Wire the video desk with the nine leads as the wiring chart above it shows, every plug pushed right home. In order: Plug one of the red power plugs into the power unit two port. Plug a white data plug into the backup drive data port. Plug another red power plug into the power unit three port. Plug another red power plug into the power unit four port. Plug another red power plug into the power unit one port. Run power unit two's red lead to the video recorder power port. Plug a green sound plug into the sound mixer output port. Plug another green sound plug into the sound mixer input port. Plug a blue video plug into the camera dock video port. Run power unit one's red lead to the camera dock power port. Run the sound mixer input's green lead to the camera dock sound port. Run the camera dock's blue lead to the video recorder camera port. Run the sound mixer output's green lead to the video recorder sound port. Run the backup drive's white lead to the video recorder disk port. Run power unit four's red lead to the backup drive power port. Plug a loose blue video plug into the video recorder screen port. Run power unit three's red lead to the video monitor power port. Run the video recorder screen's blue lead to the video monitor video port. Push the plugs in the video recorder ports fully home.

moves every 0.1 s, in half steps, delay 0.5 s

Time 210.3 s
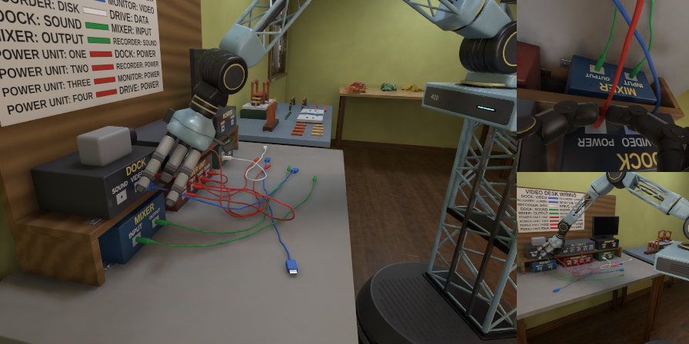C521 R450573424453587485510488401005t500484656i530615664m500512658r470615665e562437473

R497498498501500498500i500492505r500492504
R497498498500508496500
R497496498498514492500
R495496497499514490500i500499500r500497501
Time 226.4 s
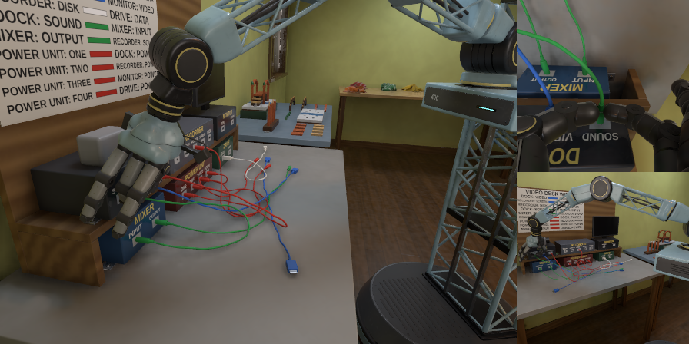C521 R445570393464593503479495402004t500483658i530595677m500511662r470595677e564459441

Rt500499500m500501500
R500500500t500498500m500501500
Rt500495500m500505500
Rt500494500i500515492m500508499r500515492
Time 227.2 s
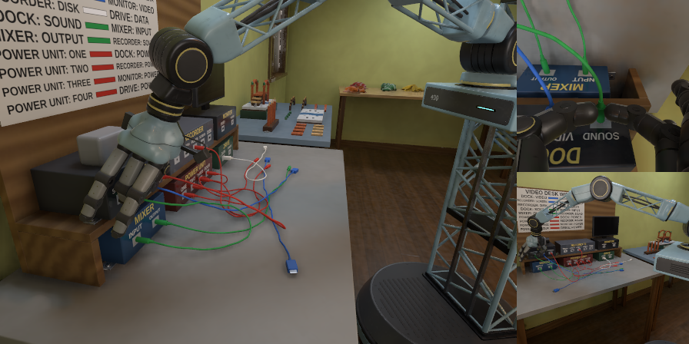C521 R445570394463593503479495402007t500482658i530595677m500512662r470595677e564459442

Ri500507495r500507494
hold
R499502502505496499500i500501499r500501499
R497504501517488498500i500502498r500503497
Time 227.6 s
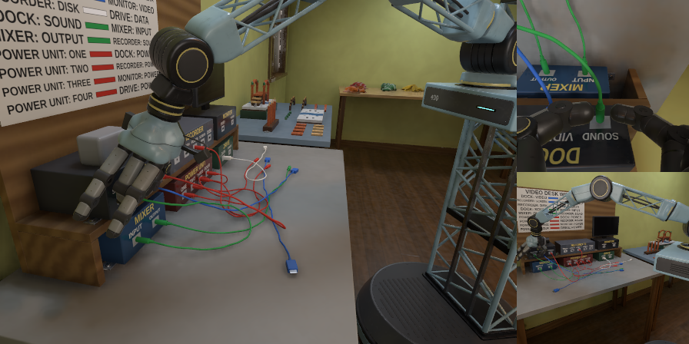C521 R445569393463593503479495402018t500478657i530617663m500519660r470617663e564458441

R497508501523482499500r500503497
R498506499525480500500r500505496
R497506501525480500500
R497508501526480503500r500505496
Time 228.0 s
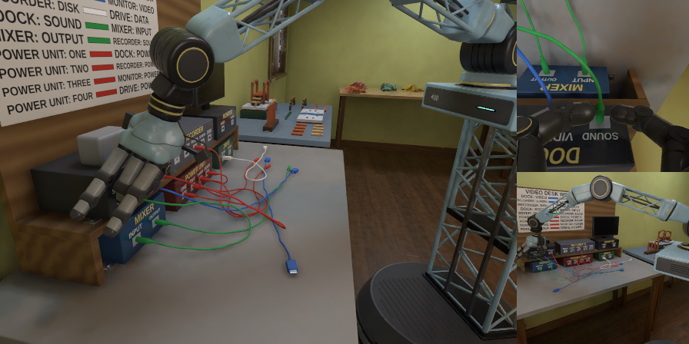C521 R445570393464593504480496402017t500478658i530623659m500519660r470620661e564459441

R496508502526480503500
R499508502525478505500
R498504503519484504500
R499502502511492501500
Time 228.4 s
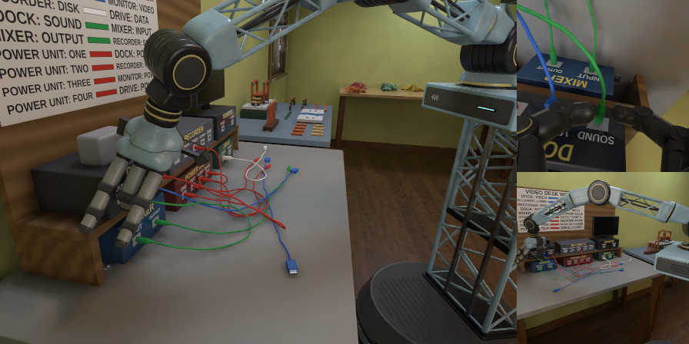C521 R445571394463592515494514401017t500479658i530623659m500519660r470622659e565465436

hold
hold
hold
hold
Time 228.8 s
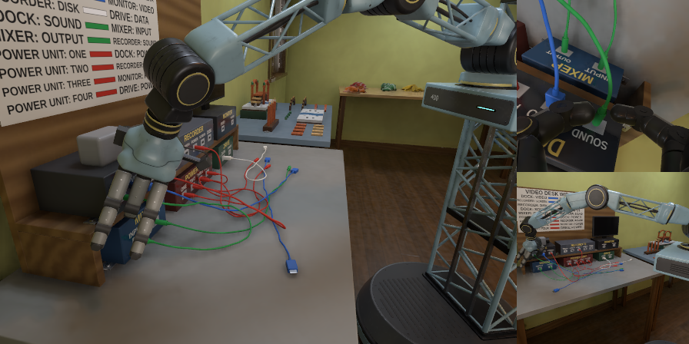C521 R444573395458588524508530405017t500479658i530623659m500519660r470625657e566469432

R502500501
R501502503
hold
hold
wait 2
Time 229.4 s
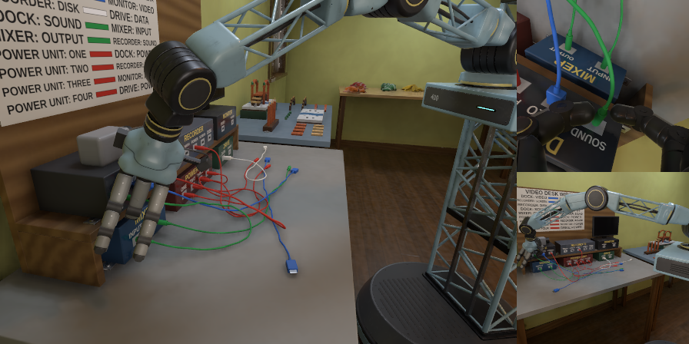C521 R444572394458587525509531405017t500479658i530623659m500519660r470625657e567470431

R501496498499500502500t500503500i500502498m500497500
R502496497t500505500m500495500
Rm500495500
R500498500t500504500m500495500
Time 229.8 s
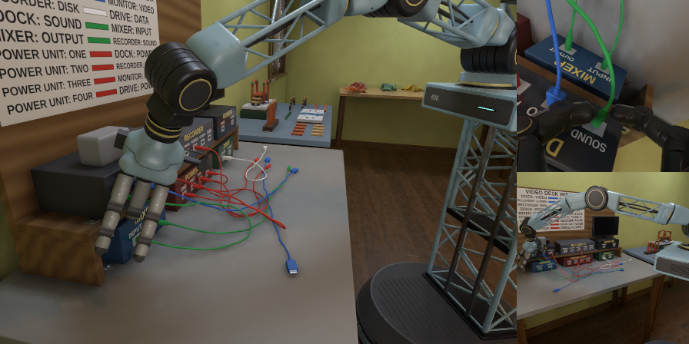C521 R444573395458587525509531405017t500479658i530623659m500519660r470625657e566470431

R499498502t500502499i500502498m500495498r500499501
R499498502t500508495i500499500m500484490r500496503
Rt500515490i500496503m500474482r500493506
R497500501t500517489i500493505m500472480r500493506
R497500501t500518489i500494504m500472481r500492506
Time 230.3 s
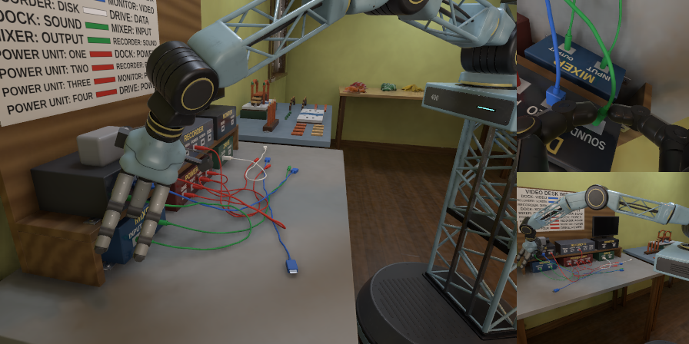C521 R444572394457587525508531405010t500482658i530622659m500515660r470625657e567469431

Ri500497502r500492506
Ri500499500r500492506
Rr500492505
Rr500492505
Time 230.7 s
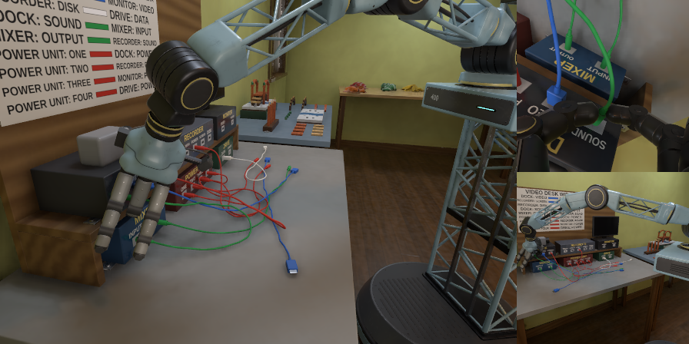C521 R444572394457587525508531405006t500483657i530615665m500512659r470620661e567469431

hold
R496498500500500500500i500505497r500494503
R496498500500504500500
R494498499500508500500r500496502
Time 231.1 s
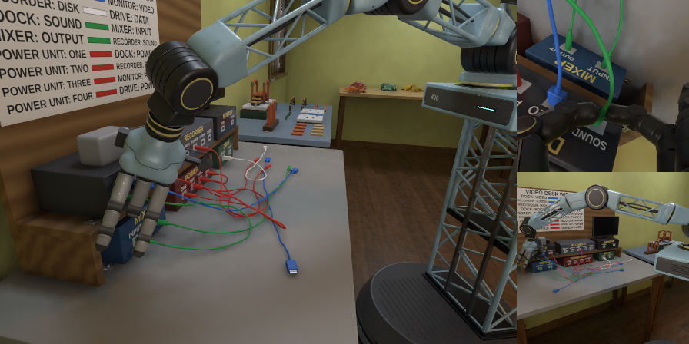C521 R444572395457587525508531405005t500484657i530606672m500512659r470612667e567469431

R491500500500506500500r500495502
R486498501
R482496503
R480496502r500497501
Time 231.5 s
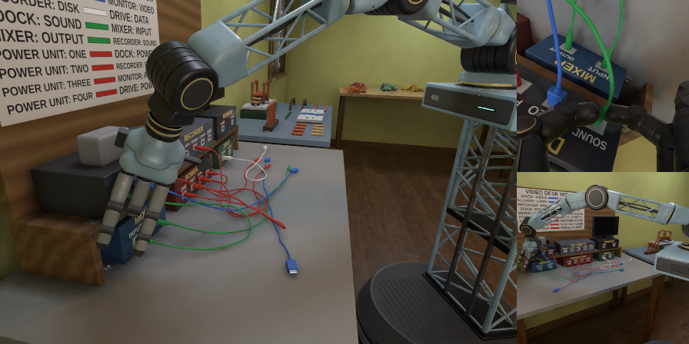C521 R444572395457587525508531405005t500484657i530603673m500512659r470603672e567469431

hold
hold
R490496501
hold
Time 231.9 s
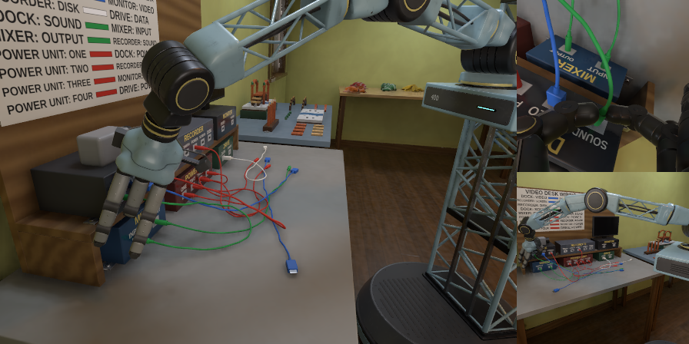C521 R443572394458587527504531405005t500484656i530608671m500512659r470597675e566473430

Rt500513493m500478487
R495498501t500505498m500491497
R500498500t500499500m500499500
Rm500500499
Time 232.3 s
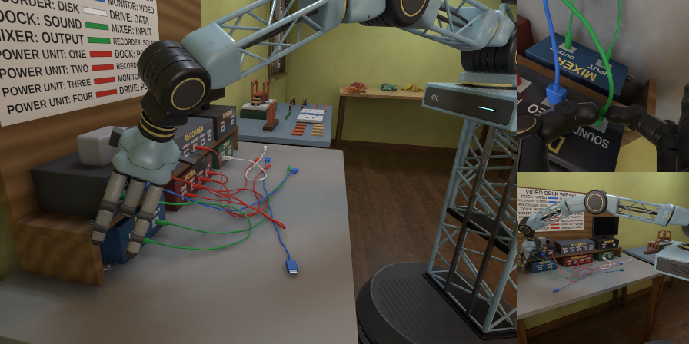C521 R442572395458587527504531405005t500484657i530608671m500512659r470594676e566474431

Rt500499499m500500499
R497500501
R498500499t500497500m500501500
R499500497t500496500m500502499
hold
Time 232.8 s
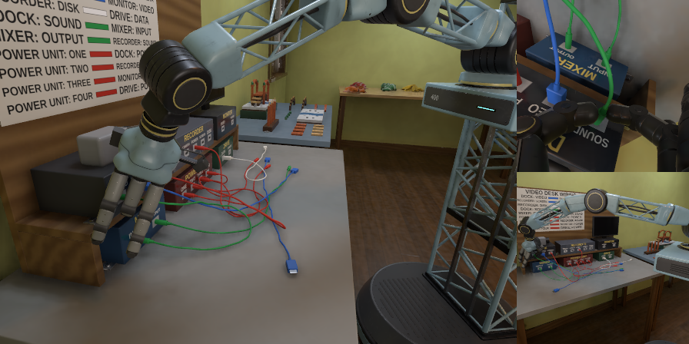C521 R442572394458587527504531405008t500482657i530608671m500514660r470594676e566473431

hold
Rt500500501i500506496m500502500r500510495
Rt500501501i500507495m500502501r500517491
Rr500517491
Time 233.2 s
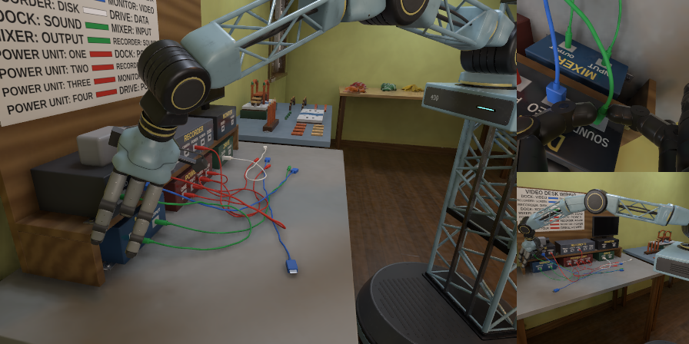C521 R442572394458587527504531405011t500480657i530608671m500515660r470594676e566473431

R502498501i500506496r500516490
R510484499i500505496r500513491
R519468499500502500500t500499500i500506495m500502500r500509493
R535448506497512501500t500495500i500509493m500506500r500506495
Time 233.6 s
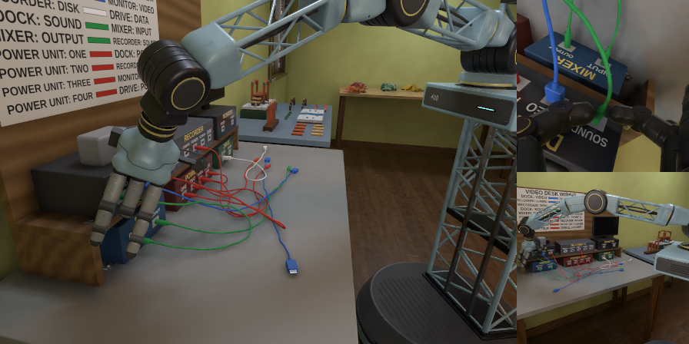C521 R442572394458587527504531405016t500478657i530610669m500517659r470599674e566474431

R548442521496522500500t500494500m500506500
R558448544494530499500r500502498
R564466566494536499500i500502498
R563480584494540499500r500501499
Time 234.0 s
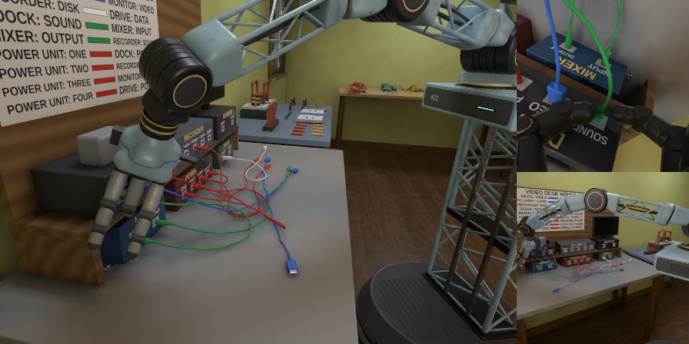C521 R444569394458587527504531405016t500479658i530617664m500519660r470621661e567469430

R562490589492540498500r500503497
R562496593494538499500i500503497
R563502596493538500500
R562506593495538501500r500504496
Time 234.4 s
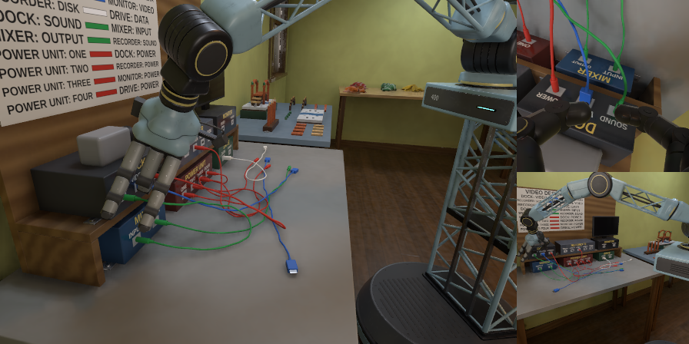C521 R455559403463588531484527405027t500474657i530623659m500524660r470622659e574450431

R562510593495538501500
R562512593495538501500
R562514593495538501500
R563516591495538501500
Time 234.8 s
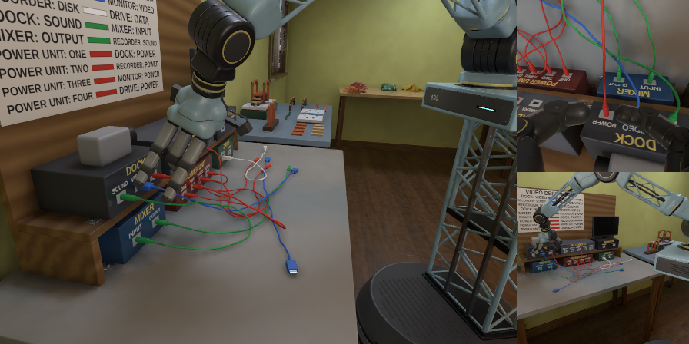C521 R469558422471589535459521411028t500473657i530622659m500524660r470622660e579434436

R563520591495538501500
R562520589496538502500
R561522590495538504500
R562524589495538504500
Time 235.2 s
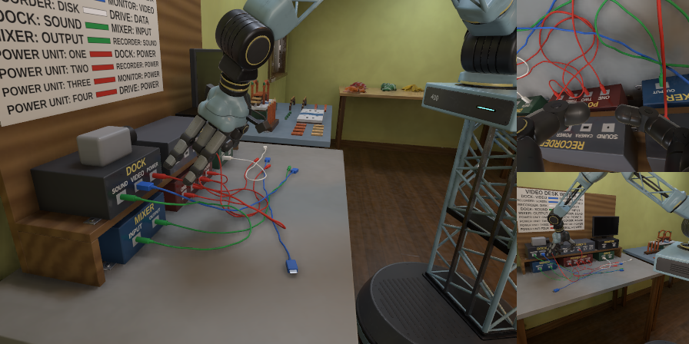C521 R481560439477590537438516423028t500473657i530622659m500524660r470622659e583427439

R563524591497538505500
R562526589497538505500
R561528588497538505500
R560530589497536505500
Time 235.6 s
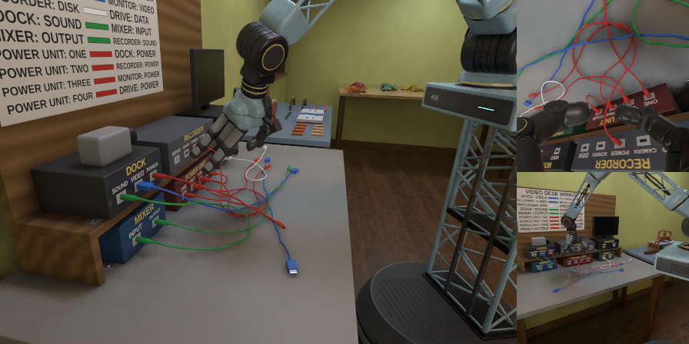C521 R494564458485591539419511443028t500473658i530622659m500524660r470622659e586420442

R559530591499536506500
R556528592500538504500
R553530593500538504500
R549532595499536506500
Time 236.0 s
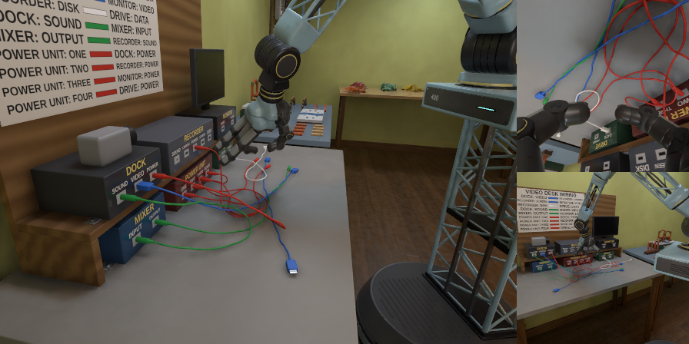C521 R509570479492592539405505471028t500473658i530622659m500524660r470622659e587416446

R548534597500536507500
R544536596500538507500
R539542594500538507500
R534550586500538507500
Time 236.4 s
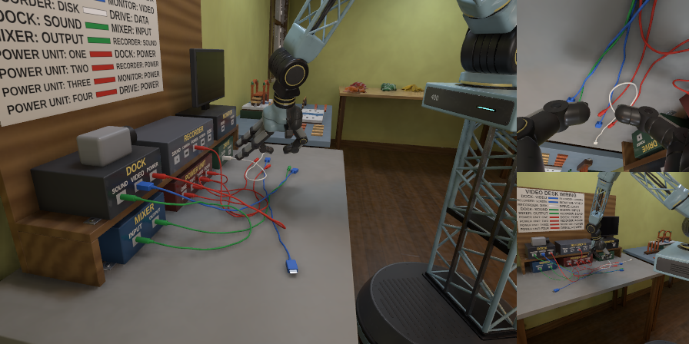C521 R521576498499592540400500498028t500473658i530622659m500524660r470622659e584417450

R527558573503536506500
R516562548502528504500
R508558523501518503500
R502536508501508503500
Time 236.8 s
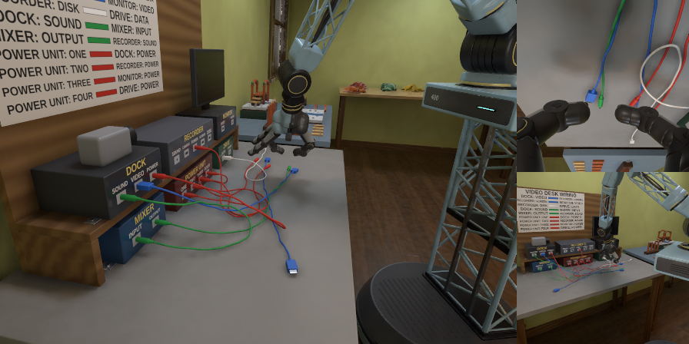C521 R530583516504592539403495522028t500473658i530622659m500524660r470622659e579420455

hold
hold
hold
R507512511
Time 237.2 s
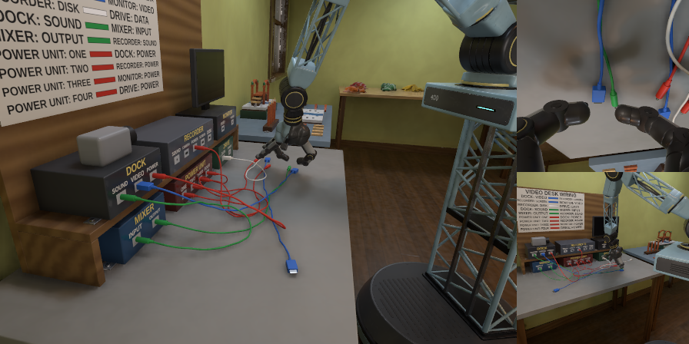C521 R535597529510592539411491545028t500473658i530622659m500524660r470622659e568432462

R514522520
R518522513
R520516498
R525508489
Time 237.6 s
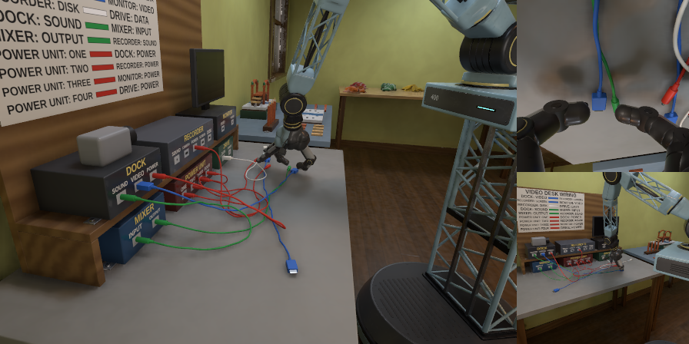C521 R535599530510592539411490546028t500473658i530622659m500524660r470622659e567434461

R522500485
R506488485
R488478484
R484484491
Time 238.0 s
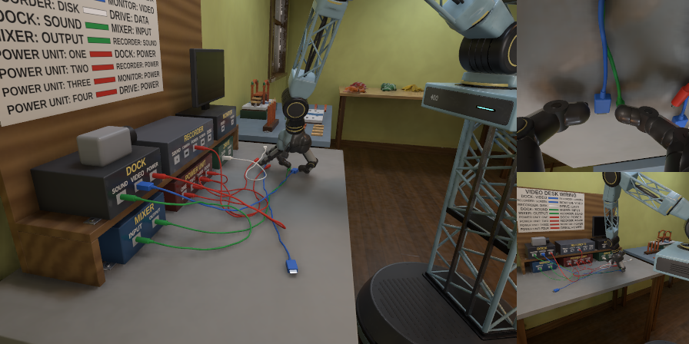C521 R538602532510592539411491545028t500473658i530622659m500524660r470622659e565436463

hold
hold
hold
R499506502500508500500t500502500i500502498m500499500r500503497
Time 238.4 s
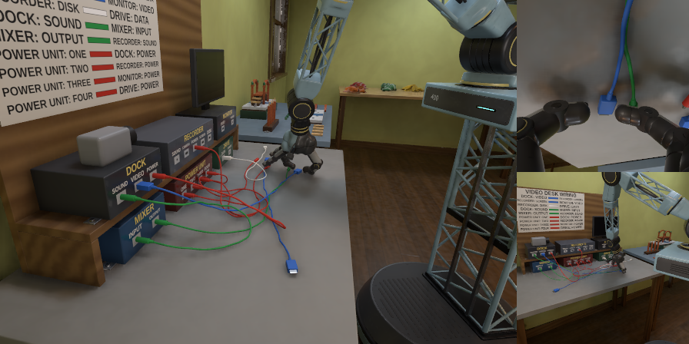C521 R540601528510592539411490545028t500473658i530622659m500524660r470622659e567434460

R496516502500516500500m500497499r500502498
R494526503500518500500m500499500r500503497
R494528503500514500500t500502499m500497499r500502498
R497520501500508500500t500500501i500505496m500500501r500505496
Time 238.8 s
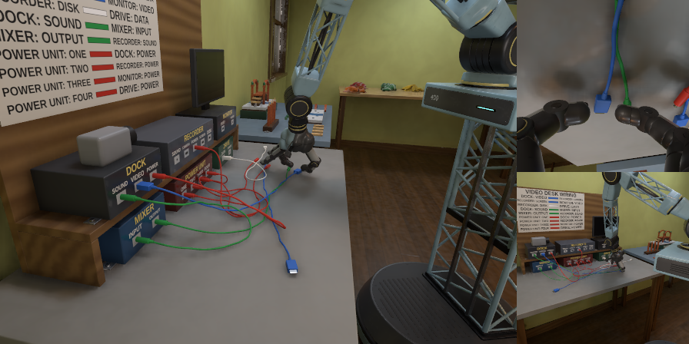C521 R539600528510592539411490545028t500473658i530622659m500524660r470622659e567434460

R500510500t500500501i500503497m500500501r500504496
R500510500t500503502m500497501
R497512501m500496501r500501499
R497512501m500495500
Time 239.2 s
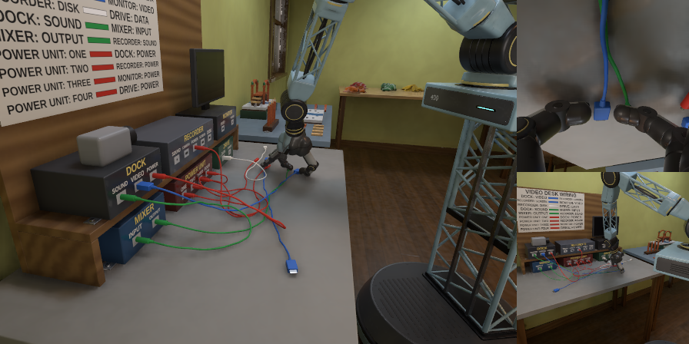C521 R539605529514591538417490555025t500475657i530622660m500523659r470621660e564439461

Rt500502502m500495500
Rt500500501i500499501m500495497r500499501
Rt500507497i500494505m500484490r500494505
Rt500514494i500493506m500474483r500493506
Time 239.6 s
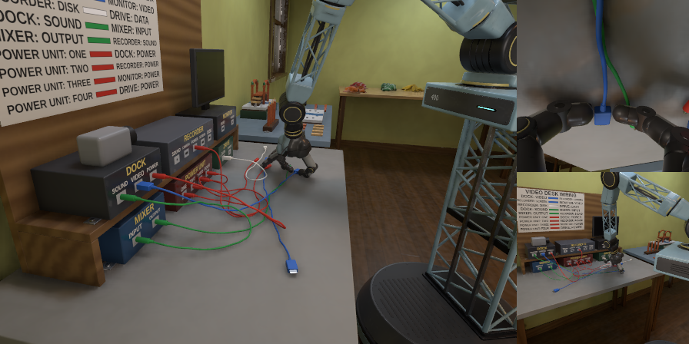C521 R539605529515592537418491556019t500478656i530625657m500520660r470625657e564439462

Rt500517493i500493506m500472482r500492506
Ri500492506r500492506
Rt500518492i500492506m500472482r500492506
Ri500492506r500492505
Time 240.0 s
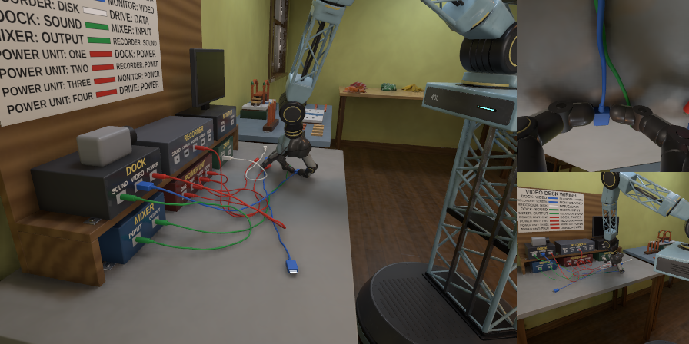C521 R539605529515592537418491556015t500478655i530624658m500517659r470623658e564439462

Ri500492506m500471482r500492505
Rm500471481r500492505
Rr500492505
Rt500519491i500492506r500492505
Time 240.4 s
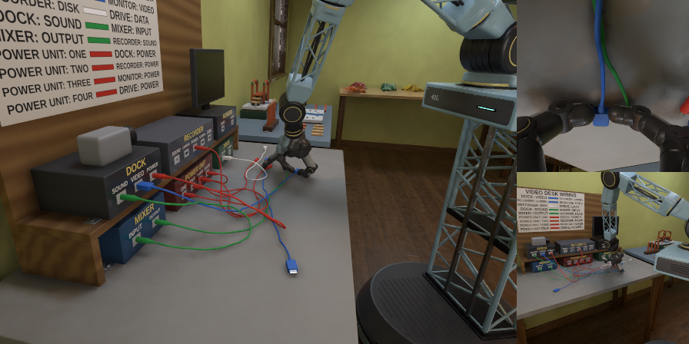C521 R539605529515592537418491556014t500478655i530620660m500516659r470614665e564439462

R499510502
R499504502
R499496502
R499484502i500492506m500470480
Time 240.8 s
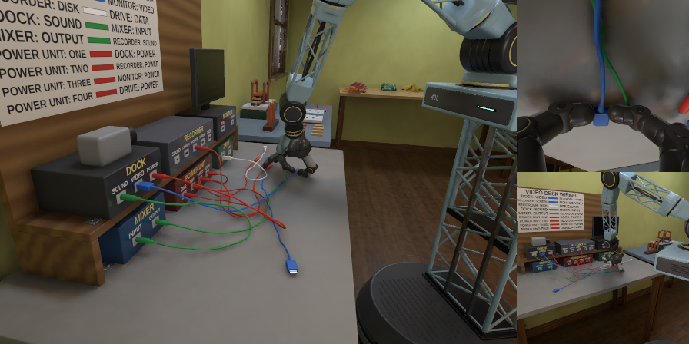C521 R539605529514592537418490556014t500478656i530619661m500516659r470603672e564439461

R502472501
R500458500i500492505m500471481
R500452500t500515493i500492505m500475485r500498500
R500466500t500511495i500492505m500480489r500497501
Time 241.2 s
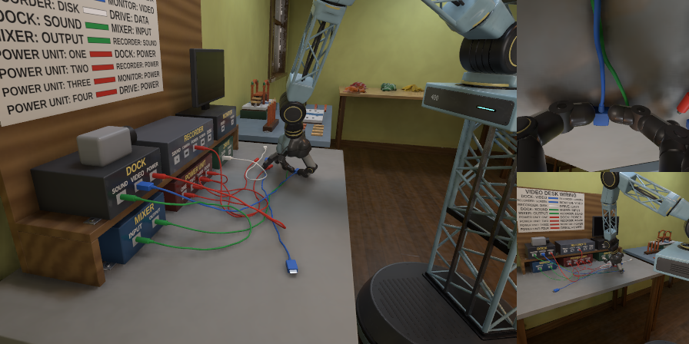C521 R538605529514592537418490556014t500479657i530617663m500516660r470598676e564439461

Rt500509496i500492505m500484491r500497501
Ri500492504r500497501
Ri500495502
R500496500
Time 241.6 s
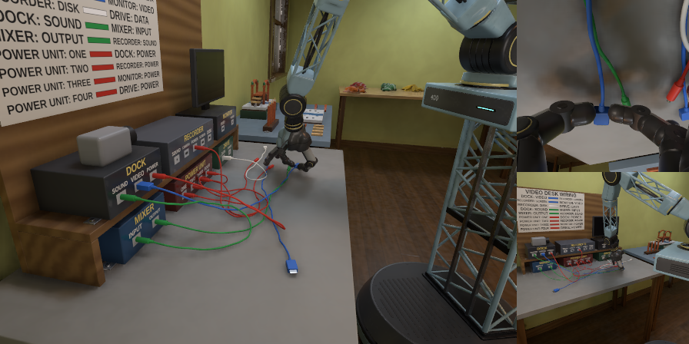C521 R538598529514592537418490556014t500479657i530608669m500516660r470598676e567435461

R498482496500494500500i500497501r500501499
R492464486498488499500
R479450465498478499500
R463446444499468497500
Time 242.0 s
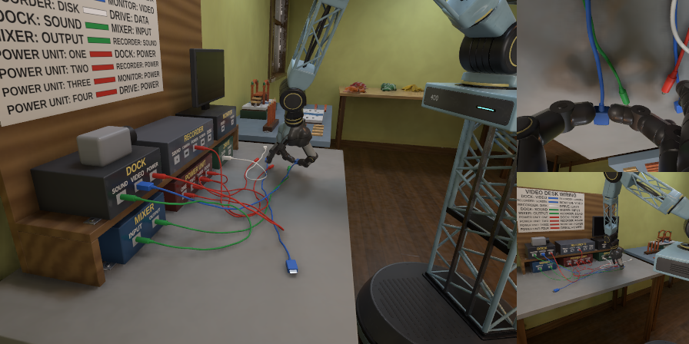C521 R538595529515592537418490556014t500479658i530597675m500516660r470593677e569431461

R452450427501462498500t500510495m500483491r500501500
R448456422501462498500t500512493m500480488
R447460419499462497500t500514492m500477486
R445464418499462497500t500516491m500474484
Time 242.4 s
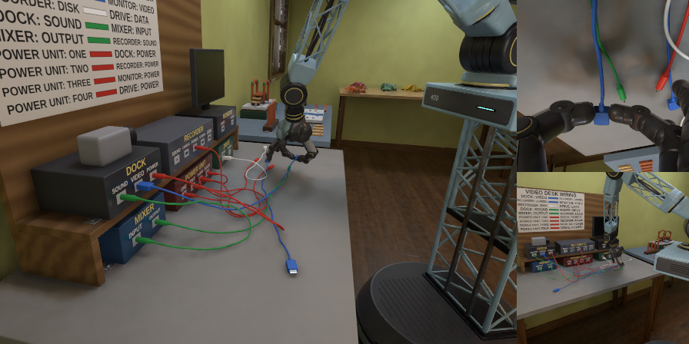C521 R537590527513592538414491551014t500479658i530595676m500516660r470593676e571428460

R444468420499464497500t500518490m500472481
R446470421499464497500t500519489m500469479
R443472422498462499500
R445474423500462500500t500519488
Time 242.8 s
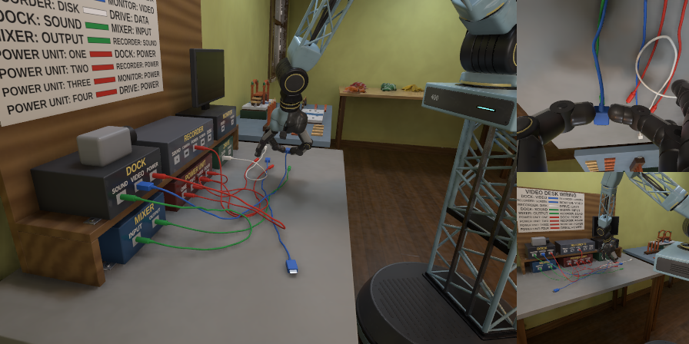C521 R525579509502592540403493523014t500479657i530595676m500516660r470595676e581419452

R448476426501462498500m500469478
R447480431499462497500
R449482441498462499500
R454484448500464500500
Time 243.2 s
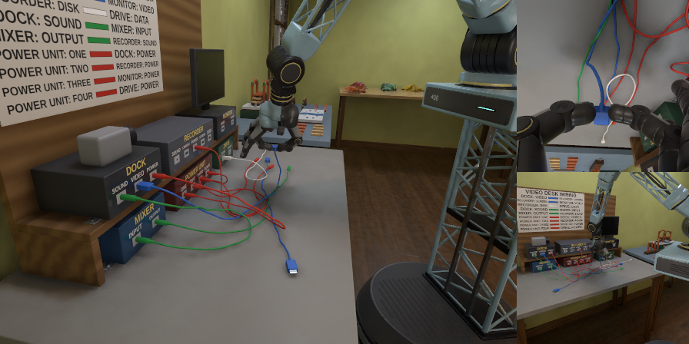C521 R513572493493592538400495495013t500480658i530594676m500516661r470595676e586416449

R458488457500464500500
R462494467501462498500
R465498480501462498500
R472500489500462500500
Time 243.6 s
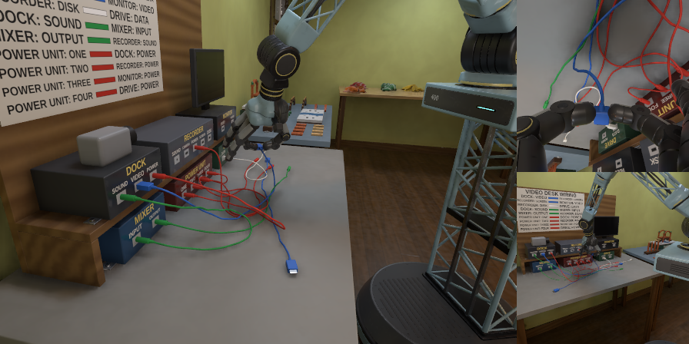C521 R502568478485592535405497468013t500480658i530594676m500516661r470595676e587415448

R478504494498462499500
R482506499501462498500
R483504497501462498500
R487504490500462500500
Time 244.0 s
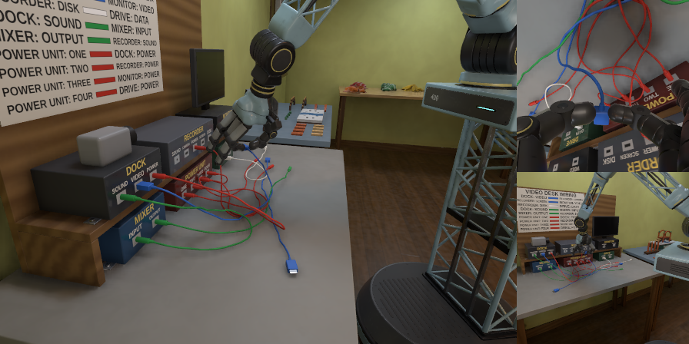C521 R493566471477592531418499443013t500480658i530594676m500516661r470595676e586415450

R487502490500464500500
R484502488501464498500
R478502485501462498500
R473502487500462500500
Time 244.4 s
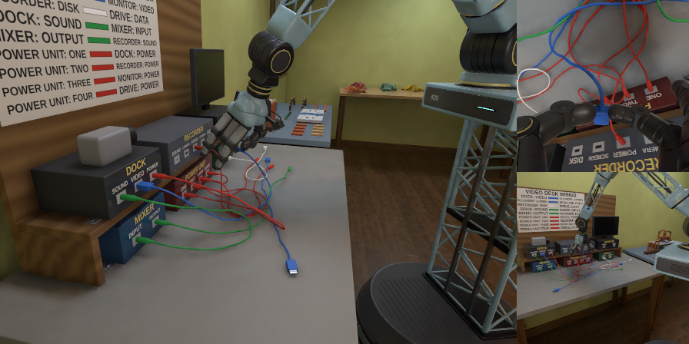C521 R489567470471592525434500425013t500480658i530594676m500516661r470595676e584415455

R459502491500462500500
R447504495500466500500
R440508505500478500500
R444508509500488500500
